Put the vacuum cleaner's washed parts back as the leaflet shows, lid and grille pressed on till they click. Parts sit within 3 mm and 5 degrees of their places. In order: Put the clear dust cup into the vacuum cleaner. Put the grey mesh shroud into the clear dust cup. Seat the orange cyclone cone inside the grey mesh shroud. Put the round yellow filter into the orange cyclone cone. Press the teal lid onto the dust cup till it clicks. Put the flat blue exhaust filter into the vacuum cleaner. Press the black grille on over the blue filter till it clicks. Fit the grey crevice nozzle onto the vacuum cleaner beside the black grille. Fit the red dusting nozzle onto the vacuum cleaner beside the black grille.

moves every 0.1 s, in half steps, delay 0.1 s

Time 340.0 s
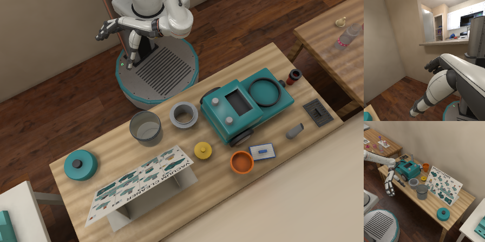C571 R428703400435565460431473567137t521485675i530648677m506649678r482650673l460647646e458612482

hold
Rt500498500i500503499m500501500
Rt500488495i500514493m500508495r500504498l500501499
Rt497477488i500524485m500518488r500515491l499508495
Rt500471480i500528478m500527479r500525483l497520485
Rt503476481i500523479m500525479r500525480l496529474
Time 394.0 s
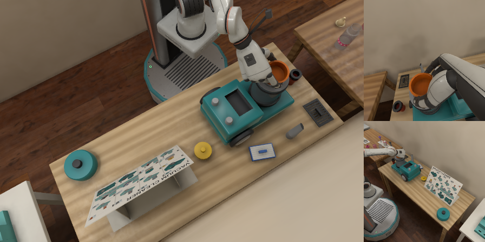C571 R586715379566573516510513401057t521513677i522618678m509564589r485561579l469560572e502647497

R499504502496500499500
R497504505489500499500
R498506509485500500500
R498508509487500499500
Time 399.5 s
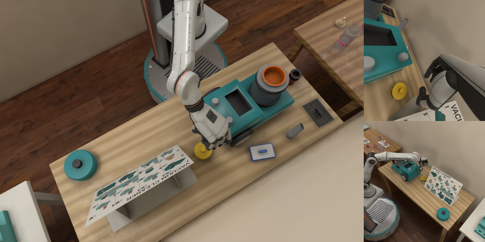C571 R518735316485595473588500453020t524538654i524595656m508562605r486557594l470555584e501659448

R486592495475478509500
R492590502477480508500
R497576505481484507500
R498564507485488504500
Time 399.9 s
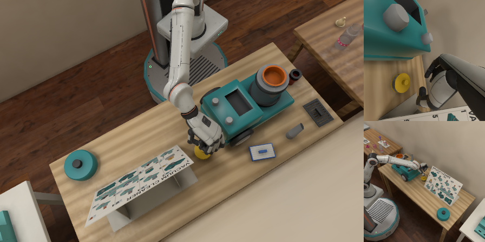C571 R515756313485587452595500470020t524538655i524596656m508562605r486557594l470555584e499661445

R499546504490492503500
R499534504496494501500
R501518502498496501500
R501506502
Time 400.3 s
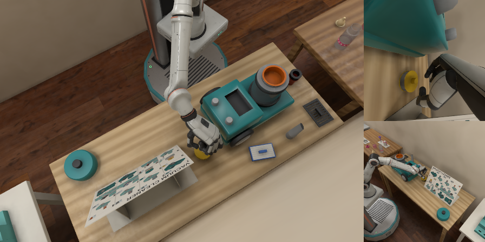C571 R514765313486583446597500475020t524538655i524596656m508562605r486557594l470555584e499662444

hold
hold
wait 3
R501496504
hold
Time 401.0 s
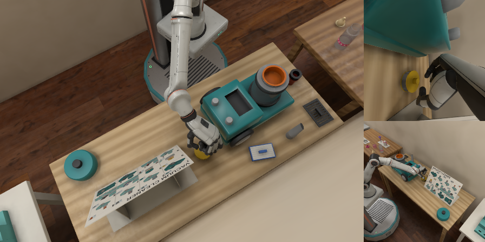C571 R515766313486583446597500476020t524538655i524596656m508562605r486557594l470555584e499662443

hold
hold
R501510502
R501524502
R501530504
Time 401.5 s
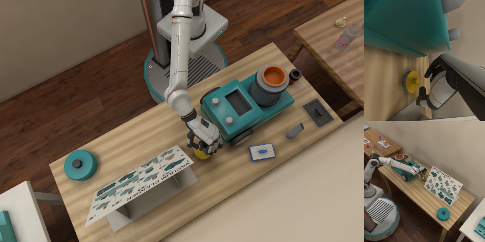C571 R515767313486583446597500476020t524538655i524596656m508562605r486557594l470555584e499662443

R501528504
R501522502
R501516502
hold
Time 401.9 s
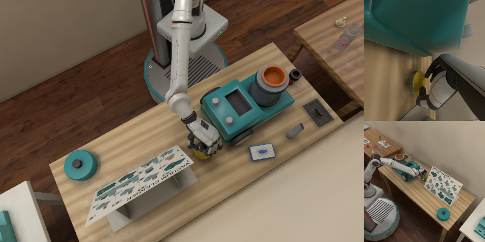C571 R515774313486583446597500476020t524538655i524596656m508562605r486557594l470555584e498664440

R501500502
hold
Rt500505500i500495500
hold
Ri500495500
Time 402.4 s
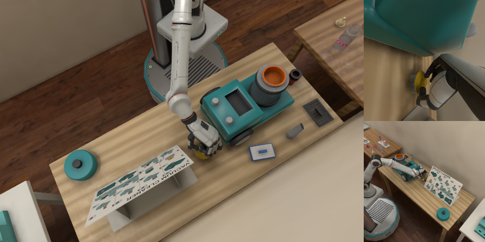C571 R515775314486583446597500476018t524539655i524595656m508562605r486557594l470555584e498664440

Rt500502500i500495500
Ri500495500
Rt500502500i500495500
Rt500503500i501494500
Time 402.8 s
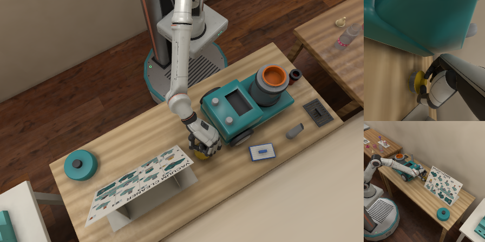C571 R515775314486583446597500476011t524543655i525589657m508561605r486557594l470555584e498664440

Rt500503500i501494500
Rt500503500i501494500
Rt500500499i500498499
Rt501505497i501495496m501500497r500500497l500501498
Rt501509496i501491495m501500495r500500496l501500496
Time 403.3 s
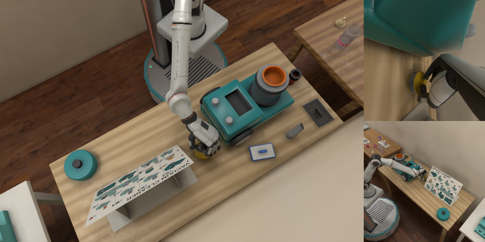C571 R515774314486583446597500476007t524545655i525585658m508561605r486557594l470555584e498664440

Rt501506497i501494497r500500496l501501496
Rt500503499i500497499m500500495r500500496l501501496
Rm500500496r500500496l501501496
Rm500500496r500501496l500501497
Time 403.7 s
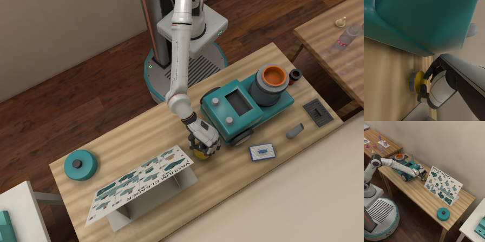C571 R515775314486583446597500476006t524546654i525584656m509562599r486557589l470557580e498664440

Rm500500496r500501496l500501497
R501486502m500500496r499501496l500501497
R501466502m500500496r499501496l500501497
R501442502500498500500m500501496l500501497
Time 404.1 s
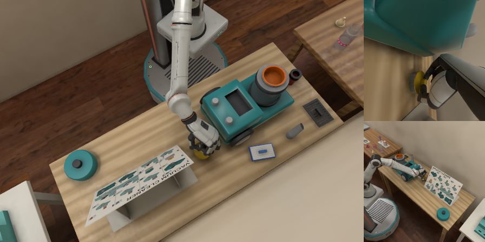C571 R515774314486583446597500476006t524546654i525584656m509562594r486558583l470558575e498664441

R501422502500496500500r500502498
R501410502500496500500t501505498i501496498m500502498
R501400502500494500500t501506498i501495498r500502499
R501392504500494500500t501507497i501494497r499502499
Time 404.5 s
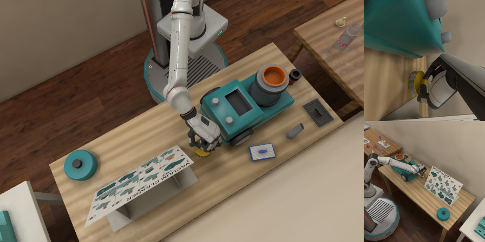C571 R515759314487583445598500478007t524546654i525584656m509563589r486559580l469559572e499660446

R504392507500494500500t501507497i501493497
R514396515502492499500t501508497i501492496
R525398524502492499500i502491496
R539408535500492500500t501510497i502490496
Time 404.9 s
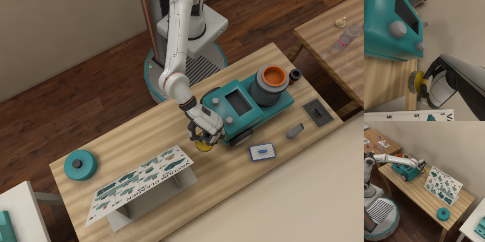C571 R516736315490583445599500483006t524546654i525584656m509564589r485561580l469559572e499657453

R550418546500492500500
R559432554502492499500
R567442560502492499500
R570454564500492500500
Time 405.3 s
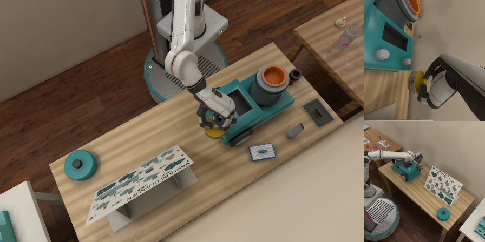C571 R527718324494583444599500489006t524547654i526583657m509564589r485561580l469559572e502652463

R575458568500492500500
R575464568502492499500
R577470570502490499500
R575478568502490499500
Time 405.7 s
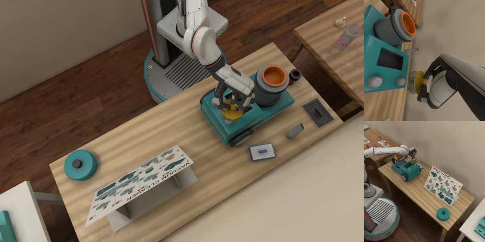C571 R545708341497583444600501496006t524547654i526583657m509564589r485561580l469559572e505648478

R577482570501490498500
R577488568501492498500
R577494568502492499500t501508497i501491496
R577500570502492499500t501507497i501492496
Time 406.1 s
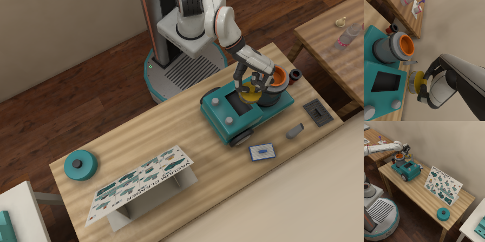C571 R560705354500583444600500501006t524547654i526583657m509564589r485561580l469559572e505647487

R578504572501492498500t501508497
R573506569501492498500t501510496i502490495
R567508560501492498500
R558512552
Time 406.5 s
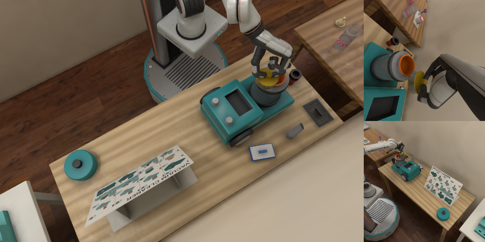C571 R577705369503583444600501506006t524547654i525583657m509564589r485561580l469559572e503647494

R544520540500496500500
R528524525
R511526511501498498500
R501520502501498498500t501509497i501491496
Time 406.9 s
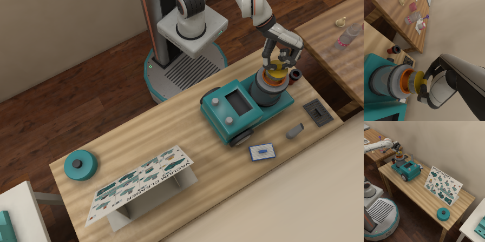C571 R588710378504583444600501509006t524547654i526583656m509564589r485561580l469559572e501647497

Rt501506498i501494497
Rt501504499i501496498
hold
Ri501495498
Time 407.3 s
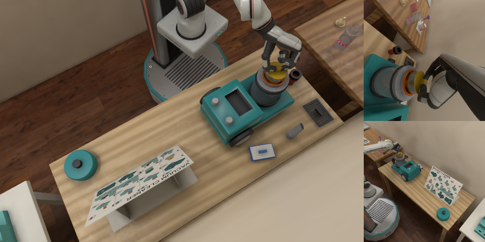C571 R588712378505583444600500510006t524546654i525584657m509564589r485561580l469559572e502647496

hold
hold
R498500499
hold
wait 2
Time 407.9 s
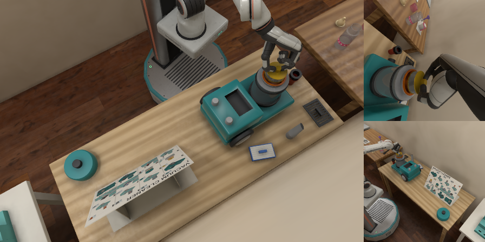C571 R588713378505583444599500510007t525546655i526584657m509564589r485561580l469559572e502647496

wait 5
R498502501499500498500
R500504500501500496500
R500510500
R500518500
R499522502
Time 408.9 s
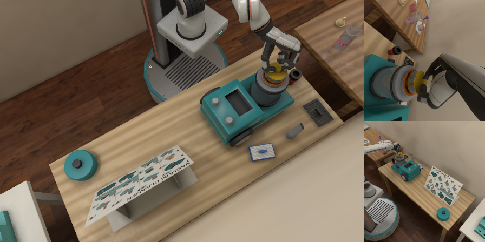C571 R588714378507583445599498510007t525546655i526584657m509564589r485561580l469559572e502647496

R499522502
R498522501
R499522498
R499520498
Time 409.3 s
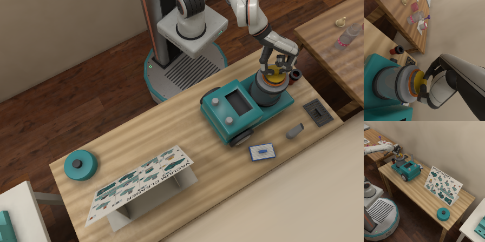C571 R588720378507583445599498510007t525546655i526584657m509564589r485561580l469559572e502647495

R498518499
R498514501
R500508500
hold
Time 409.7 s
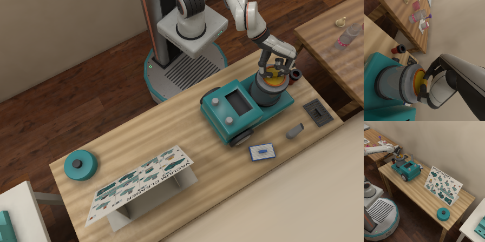C571 R588723378507583445599498510007t525546655i526584657m509564589r485561580l469559572e502647495

hold
R498500501t500504499i500496499
Rt500501500i500499500
Rt500499500i500501500
Rt500499500
Rt500498500i500502500
Rt500497500i500502500
Rt500494500i499507500m500499503r500499502l500499502
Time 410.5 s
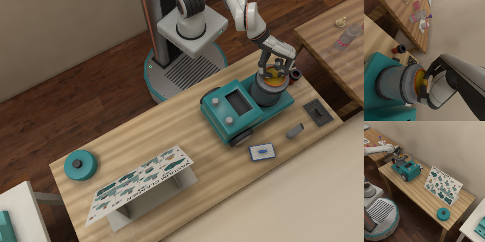C571 R588724378507583445599498510010t524544655i525586657m509564589r485561580l469559572e503647495

Rt500494500i499509500m500499508r500500505
Ri499508499m500497510r500498505l501497507
Ri500502499m499499510r501495506l501499504
R500496500i500499500m499500507r500497506l502497505
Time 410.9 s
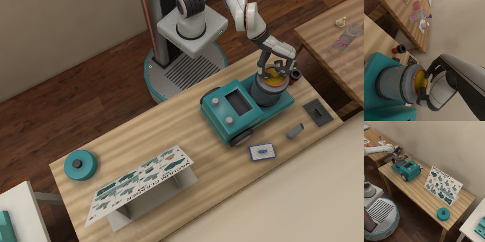C571 R588724378507583445599498510019t524538654i524595656m509561599r486559585l469556577e503647495

R500476500m500501505r500498505l501498504
R494456500t500501500
R471452492500504500500t500502500i500499500r500500503l500500502
R445464480498508501500t500498500i500503500r500501502l501501502
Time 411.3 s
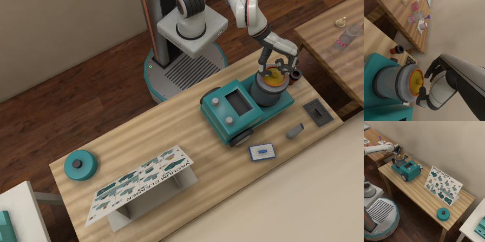C571 R587718377507583445600498510019t524538655i524594657m509562605r486556591l470554582e502647496

R419482471498512501500t499493500i499507500r500501502
R405504466500516500500l500501502
R401516463500516500500l500500501
R399520464498518501500
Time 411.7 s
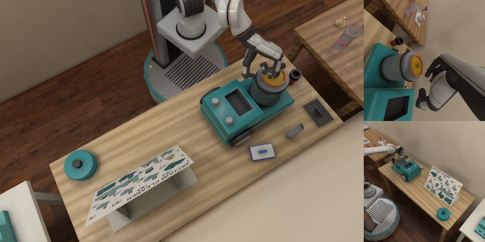C571 R569715371502583444600498500028t523532655i523601657m509562605r486557593l470556584e501647499

R397522464499518502500
R399520464499518502500
R399522464499520502500
R398522462499522504500
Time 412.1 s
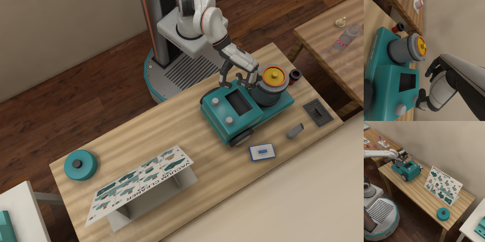C571 R543720361494582443599497486029t523532655i523601657m509562605r486557593l470555584e503647500

R401522463499522504500
R398522462497522503500
R399522464497520503500
R401522463499522502500
